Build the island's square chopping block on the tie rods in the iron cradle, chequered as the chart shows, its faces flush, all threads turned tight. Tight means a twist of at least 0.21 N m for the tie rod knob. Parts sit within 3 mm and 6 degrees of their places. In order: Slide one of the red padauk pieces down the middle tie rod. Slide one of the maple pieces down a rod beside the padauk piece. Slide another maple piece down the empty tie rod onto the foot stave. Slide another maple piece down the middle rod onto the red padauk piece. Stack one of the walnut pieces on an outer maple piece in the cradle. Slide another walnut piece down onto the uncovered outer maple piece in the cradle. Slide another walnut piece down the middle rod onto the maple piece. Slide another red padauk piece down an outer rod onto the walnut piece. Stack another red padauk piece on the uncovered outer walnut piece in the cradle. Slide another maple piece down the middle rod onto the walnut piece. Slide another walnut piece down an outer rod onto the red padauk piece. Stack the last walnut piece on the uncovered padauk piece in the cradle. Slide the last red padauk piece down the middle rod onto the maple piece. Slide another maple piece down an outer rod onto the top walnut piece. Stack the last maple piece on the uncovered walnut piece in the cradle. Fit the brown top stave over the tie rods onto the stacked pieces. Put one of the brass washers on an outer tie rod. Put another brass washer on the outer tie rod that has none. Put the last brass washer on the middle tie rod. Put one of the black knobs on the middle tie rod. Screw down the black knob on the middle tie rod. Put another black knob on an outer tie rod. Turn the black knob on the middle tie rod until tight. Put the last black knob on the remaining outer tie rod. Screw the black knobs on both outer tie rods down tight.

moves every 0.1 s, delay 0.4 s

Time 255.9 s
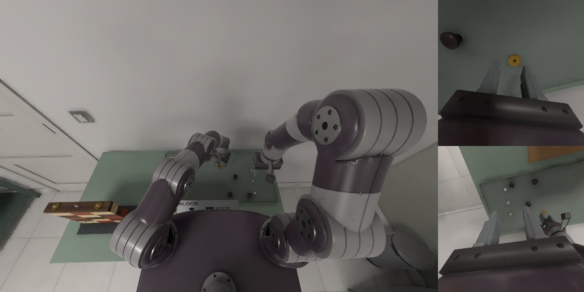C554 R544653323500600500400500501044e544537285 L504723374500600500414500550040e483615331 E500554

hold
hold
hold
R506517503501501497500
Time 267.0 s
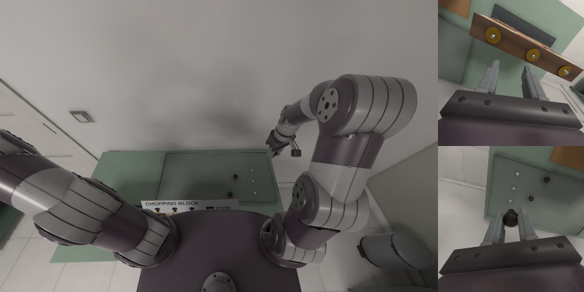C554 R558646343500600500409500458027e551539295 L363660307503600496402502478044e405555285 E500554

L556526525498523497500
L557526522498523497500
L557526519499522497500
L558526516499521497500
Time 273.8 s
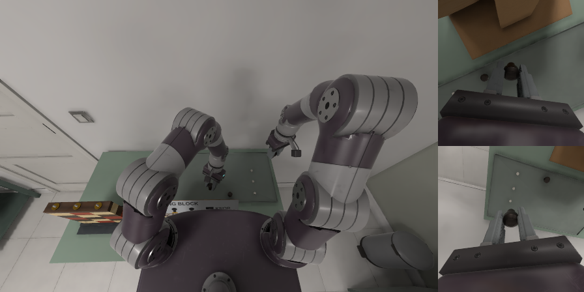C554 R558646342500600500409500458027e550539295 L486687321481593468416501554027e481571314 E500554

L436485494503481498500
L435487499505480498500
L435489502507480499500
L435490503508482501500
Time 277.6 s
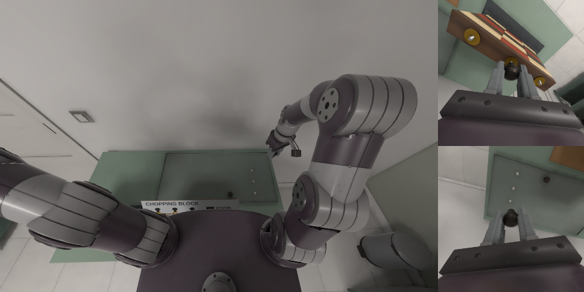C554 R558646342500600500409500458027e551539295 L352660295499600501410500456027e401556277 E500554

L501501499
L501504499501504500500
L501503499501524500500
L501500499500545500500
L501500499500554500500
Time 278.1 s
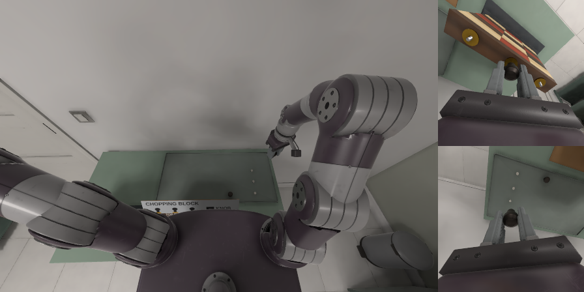C554 R558646342500600500409500458027e551539295 L352661295499600501410500456027e401556278 E500554

L501500499500555500500
L501500498501556500500
L501500498501556500500
L501500499500555500500
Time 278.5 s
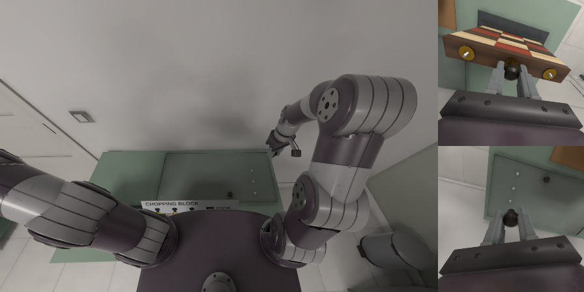C554 R558646342500600500409500458027e551539295 L352663296500600502400500501027e400557278 E500554

L501500499500555500500
L500500499500555500500
L500500499500552500500
L500500499500532500500
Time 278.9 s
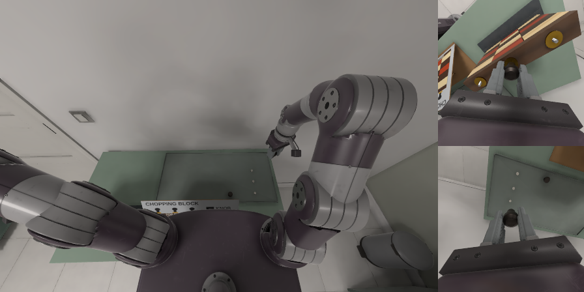C554 R558646342500600500409500458027e551539295 L352663295502600501435500576027e399558278 E500554

L500500499500507500511
L500499499500478500500
L500498499500453500500
L501498499500443500500
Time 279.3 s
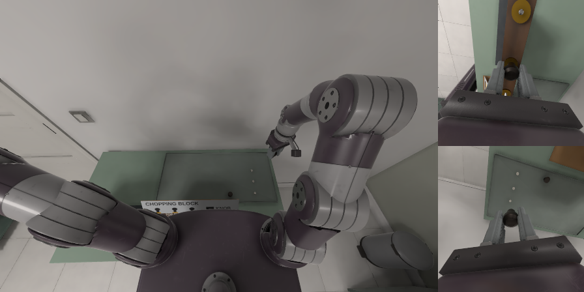C554 R558646342500600500409500458027e551539295 L352663296502600499506501600027e399558278 E500554

L502498498500442500500
L502499499500443500500
L501499499500443500500
L501499499499443500500
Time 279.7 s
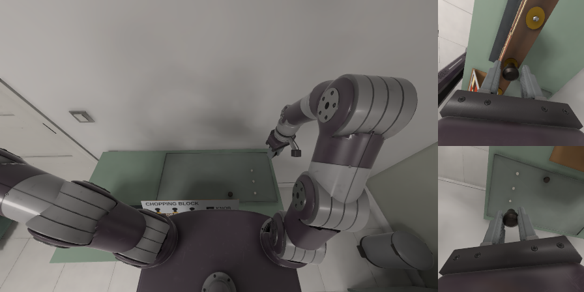C554 R559646342500600500409500458027e551539295 L352662296502600500464500593038e399558278 E500554

L501499499499442500500
L501499500500443500500
L501499500500443500500
L502499499499443500500
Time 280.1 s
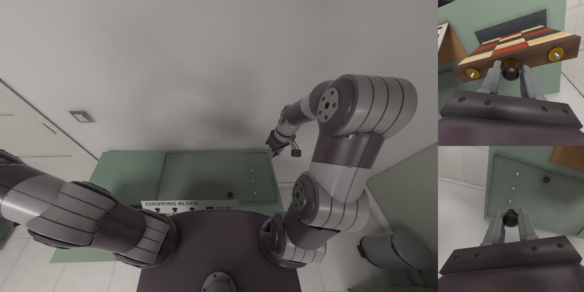C554 R558646342500600500409500458027e551539295 L352662295501600502405500532038e399557278 E500554

L502498499499443500500
L501498499500442501500
L500499499500443501500
L501499499500442500500
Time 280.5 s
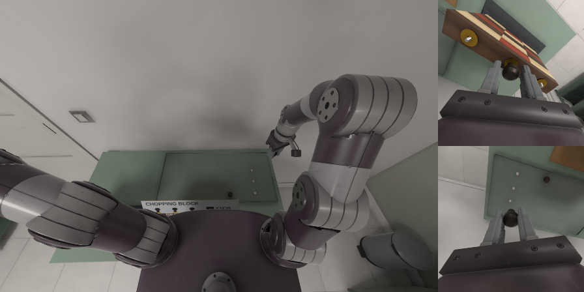C554 R558646342500600500409500458027e551539295 L352663296499600502415500448038e400557278 E500554

L501499499500442500500
L501499499500443500500
L501499499500443500500
L501499499500443501500
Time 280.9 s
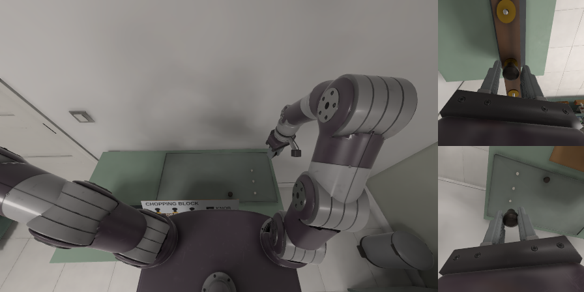C554 R558646342500600500409500458027e551539295 L352662296498600500486500401038e401557278 E500554

L501499499500443501500
L501499499500442500500
L501499499500443500500
L501499499500443500500
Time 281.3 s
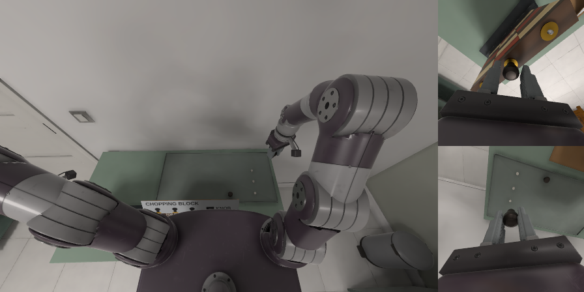C554 R558646342500600500409500458027e551539295 L352662296499600499567500426038e400557279 E500554

L501499499500446500500
L501499499500467500500
L501499499500493500461
L501499499500523501500
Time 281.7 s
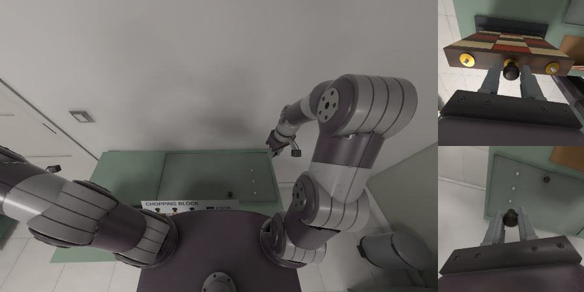C554 R558646342500600500409500458027e551539295 L352662295500600498600500493038e400558279 E500554

L501499499500546501500
L501499499500556500500
L501499499500557500500
L501499499500557500500
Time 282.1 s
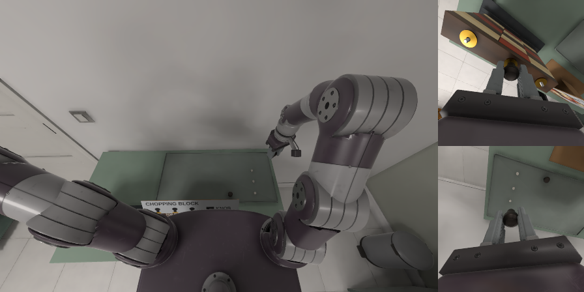C554 R558646342500600500409500458027e551539295 L352663296502600498591499541028e399558279 E500554

L501499499500558500500
L501499499501557500500
L501499499501557499500
L501499499500558500500
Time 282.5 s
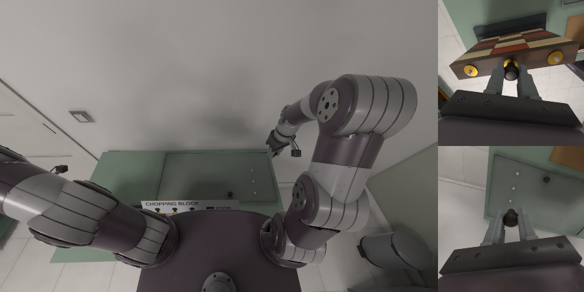C554 R558646342500600500409500458027e551539295 L352663296499600498590500455027e400557279 E500554

L501499499500558500500
L501499499500557500500
L501499499501557500500
L501499499501557500500
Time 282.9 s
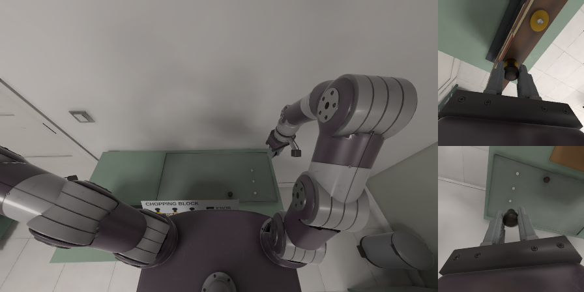C554 R558646342500600500409500458027e551539295 L352663296498600500523500403027e401557278 E500554

L501499499500558500500
L501499499500558500500
L501499499500557499500
L501499499500557499500
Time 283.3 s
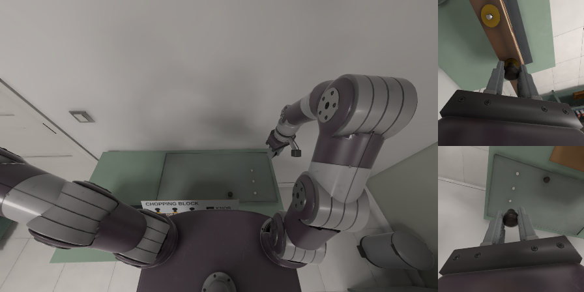C554 R558646342500600500409500458027e551539295 L352663296498600501440500420027e400557278 E500554

L501499499501558500500
L501499499501557500500
L501499499500557500500
L501499499500557500500
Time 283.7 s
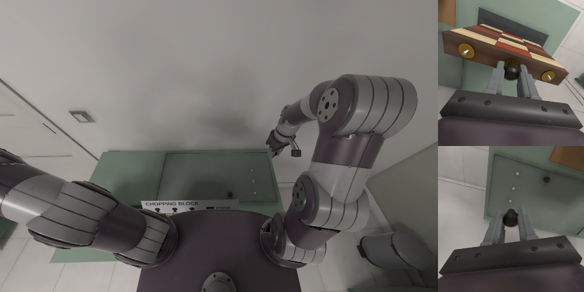C554 R558646342500600500409500458027e551539295 L352663296500600502401500484027e400557278 E500554

L501499499500557500500
L501499498500557500500
L501499498500554500500
L501499499500533500500
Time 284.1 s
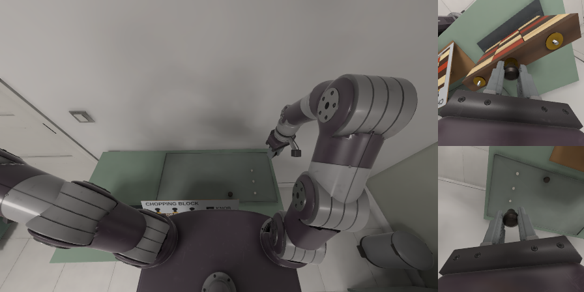C554 R558646342500600500409500458027e551539295 L352663296501600501433500574027e400558278 E500554

L501499499500511500500
hold
hold
L501499499500476500511
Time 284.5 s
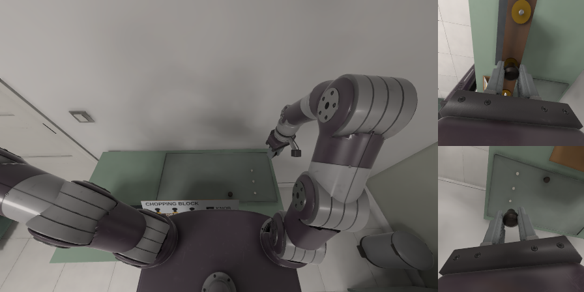C554 R558646342500600500409500458027e551539295 L352663295502600500507500600027e399558278 E500554

L501499499500451500500
L501499499500443500500
L501499499500443500500
L501499499500443500500
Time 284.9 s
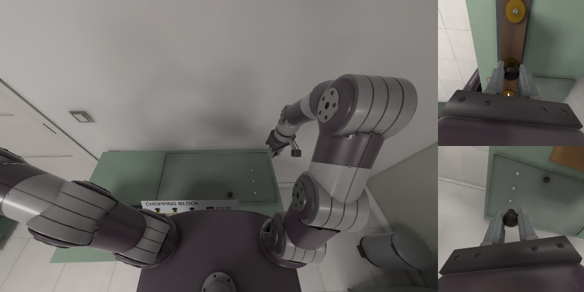C554 R558646342500600500409500458027e551539295 L352663296502600500511500599027e399558278 E500554

L502499499500443500500
L502498499499443500500
L501498499499443500500
L501499499500442500500
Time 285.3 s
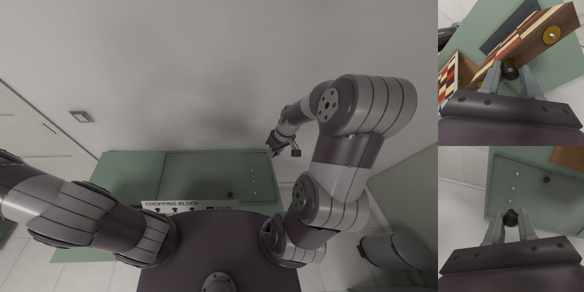C554 R558646342500600500409500458027e551539295 L352663296501600502428500569038e399558278 E500554

L501499499500442500500
L501499499500443500500
L501499500500443500500
L501499500500443500500
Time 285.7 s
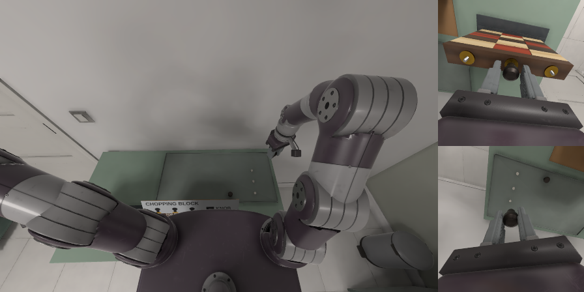C554 R558646342500600500409500458027e551539295 L352663296500600502400500500038e400557278 E500554

L501498499500443500500
L501498499500443500500
L501499499499443500500
L501499499499443500500
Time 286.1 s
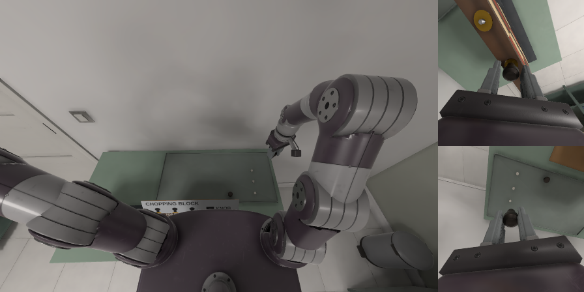C554 R558646342500600500409500458027e551539295 L352663296499600501436500423038e400557278 E500554

L501499499500443501500
L501499499500442501500
L501499499500442500500
L501499499500442500500
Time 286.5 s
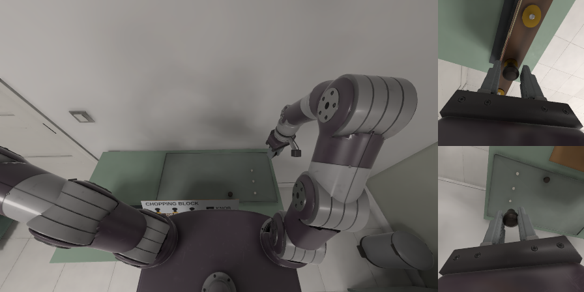C554 R558646342500600500409500458027e551539295 L352663296498600499529500404038e400557278 E500554

L501499499500443500500
L501499499500443501500
L501499499500447501500
L501499499500467500500
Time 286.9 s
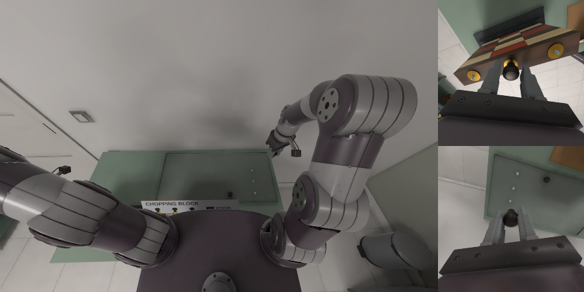C554 R558646342500600500409500458027e551539295 L352663296499600498592500462038e400557279 E500554

L501499499500493500461
L501499499500523500500
L501499499500546500500
L501499499500556500500
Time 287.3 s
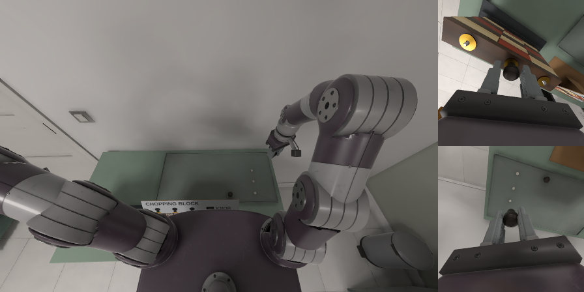C554 R558646342500600500409500458027e551539295 L352663296501600498592500540038e400558279 E500554

L501499499500558500500
L501499499501558500500
L501499499501557500500
L501499499500558500500
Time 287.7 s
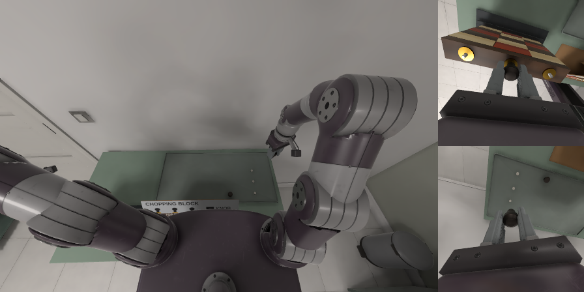C554 R558646342500600500409500458027e551539295 L352663296500600498600500509027e400558279 E500554

L501499499500557500500
L501499499500557499500
L501499499500558499500
L501499499501558500500
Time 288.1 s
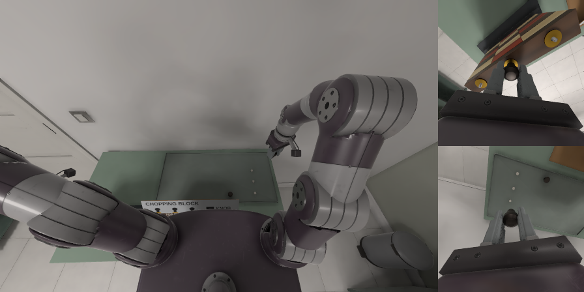C554 R558646342500600500409500458027e551539295 L352663296498600499562500421027e400557279 E500554

L501499499501557500500
L501499499500557500500
L501499499500557500500
L501499499501557500500
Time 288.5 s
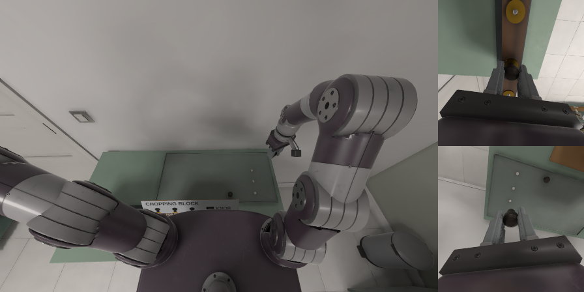C554 R558646342500600500409500458027e551539295 L352663296498600500479500402027e400557278 E500554

L501499499501557500500
L501499499500558499500
L501499499500558499500
L501499499500558500500
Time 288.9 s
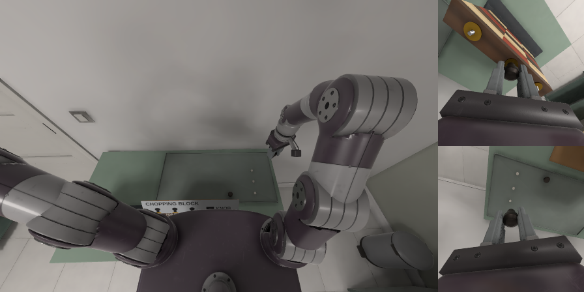C554 R558646342500600500409500458027e551539295 L352663296499600502412500453027e400557278 E500554

L501499499501557500500
L501499499501558500500
L501499498500557500500
L501499499500557500500
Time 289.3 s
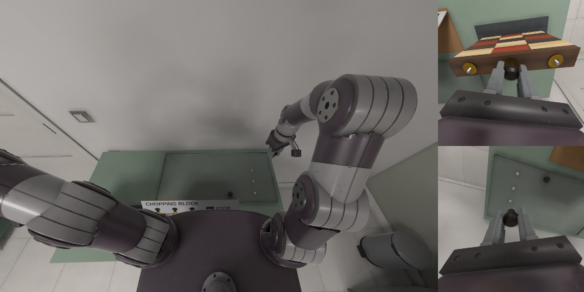C554 R558646342500600500409500458027e551539295 L352663296501600502408500538027e400558278 E500554

L501499499501553500500
L501499499501533500500
L501499499500508500511
L501499499500477500500
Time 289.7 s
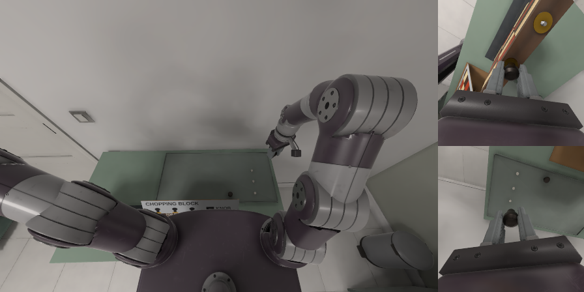C554 R558646342500600500409500458027e551539295 L352663296502600500470501596027e399558278 E500554

L501499499500453500500
L501499499500444501500
L501499499500443501500
L502499499500443500500
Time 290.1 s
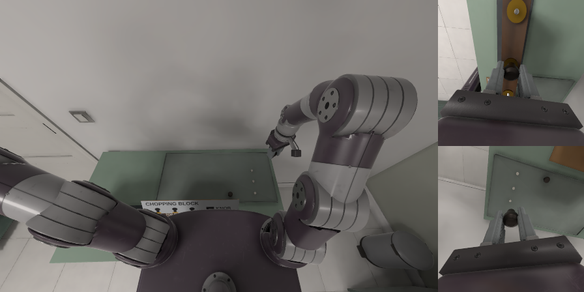C554 R558646342500600500409500458027e551539295 L352663296502600499503501600039e399558279 E500554

L502499499500443500500
L501499499500442500500
L501498499500443500500
L501498499500443500500
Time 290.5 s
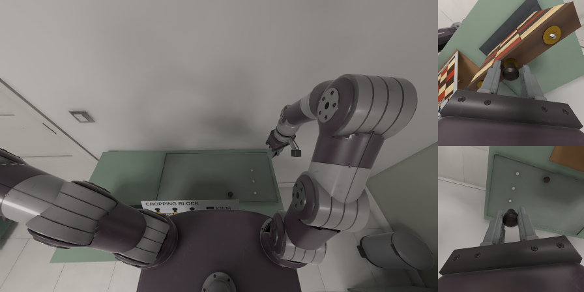C554 R558646342500600500409500458027e551539295 L352663296501600501428500569038e399558278 E500554

L501499499500443500500
L501499500499443500500
L501499500499443500500
L501499499500443500500
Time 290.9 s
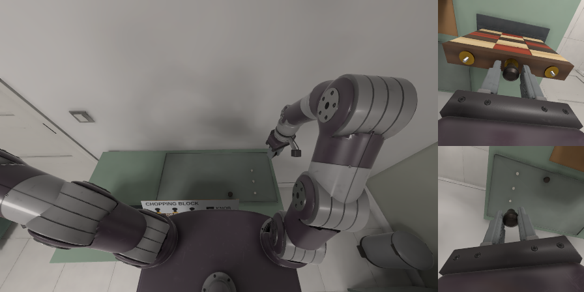C554 R558646342500600500409500458027e551539295 L352663295500600502401500489038e400557278 E500554

L501499499500442500500
L501499499500443500500
L501499499500443501500
L501499499500443501500
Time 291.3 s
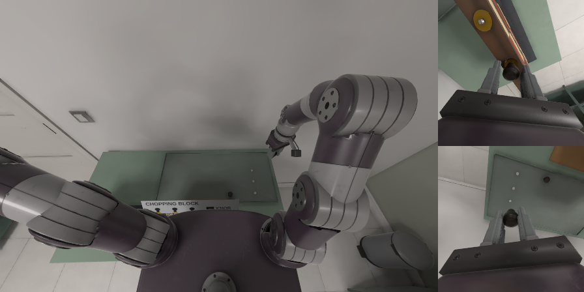C554 R558646342500600500409500458027e551539295 L352663296499600501445500416038e400557278 E500554

L501498499500443500500
L501498499500442500500
L501499499500442500500
L501499499500443500500
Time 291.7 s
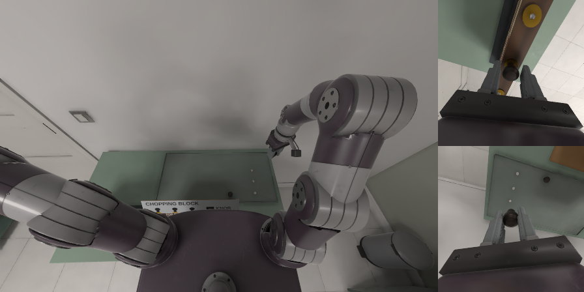C554 R558646342500600500409500458027e551539295 L352663296498600499529500404038e400557278 E500554

L501499499500443500500
L501499499499443501500
L501499499499447501500
L501499499500467500500
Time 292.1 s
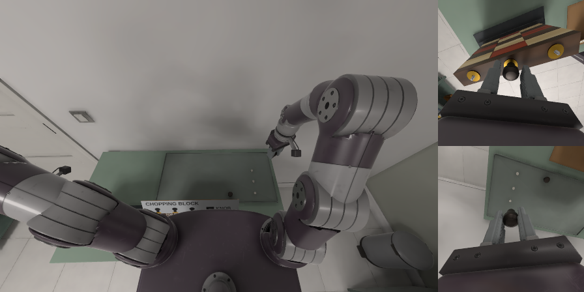C554 R558646342500600500409500458027e551539295 L352663296499600498592500462038e400558279 E500554

hold
L501499499500499500500
hold
hold
